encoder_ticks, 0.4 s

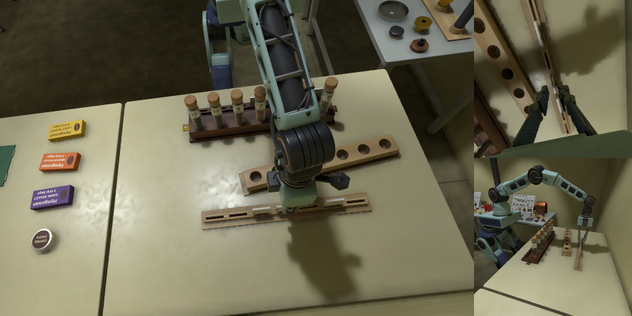R joints 8 63 19 57 -19 63 -79, 684 11 92, -1 0 -100, 100 -1 -1, 23. Torso joints 343. Base. Camera 868 -79 728, -44 -3 -90, 10 99 -8
2140,2764,2269,2699,1827,2765,1144,23,343,0,0,2048

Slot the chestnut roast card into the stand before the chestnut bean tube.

2137,2791,2264,2693,1823,2743,1145,23,343,0,0,2048
